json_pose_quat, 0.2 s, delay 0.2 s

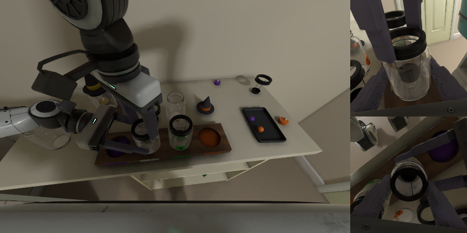R 321 87 1036, 0 0 -100, 61 79 0, 66. L 319 88 970, -8 -92 -38, -100 8 0, 75. Base. Head 0 52. Camera 145 0 1308, 61 0 -79, 0 -100 0
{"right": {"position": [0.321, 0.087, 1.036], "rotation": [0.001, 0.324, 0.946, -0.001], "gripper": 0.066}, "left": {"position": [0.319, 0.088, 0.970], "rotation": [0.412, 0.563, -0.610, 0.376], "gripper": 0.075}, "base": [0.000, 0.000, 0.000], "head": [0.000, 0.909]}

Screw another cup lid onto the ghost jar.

{"right": {"position": [0.319, 0.089, 1.035], "rotation": [0.000, 0.459, 0.888, 0.002], "gripper": 0.061}, "left": {"rotation": [0.409, 0.567, -0.607, 0.378], "gripper": 0.065}, "head": [-0.002, 0.907]}
